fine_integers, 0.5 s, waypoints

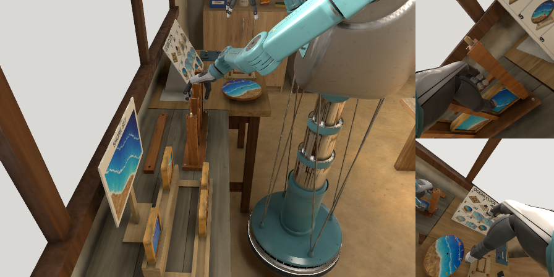R 390 -261 393, 0 0 -100, 100 0 0, 96, tips 15 -12 123, 21 106 124, 4 106 125. L 503 7 127, 10 5 -99, -97 -23 -11, 41, tips 14 -19 124, 21 -75 125, 4 -75 125. Base. Camera 146 1018 761, 23 -75 -62, -96 -29 0
38982,-26142,39287,-22213,-22213,-7,9600,1504,-1191,12311,2121,10561,12426,405,10615,12531,50305,684,12747,-23900,18810,-771,4126,1449,-1892,12422,2067,-7500,12511,382,-7537,12544,0,0,0

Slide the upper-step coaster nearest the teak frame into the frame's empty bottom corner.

38972,-26129,39308,-22215,-22213,1,9600,1501,-1189,12311,2123,10560,12426,403,10614,12531,50216,1637,24718,-23902,18839,-728,4142,1461,-1879,12424,2064,-7507,12508,373,-7527,12544,-15,-17,2
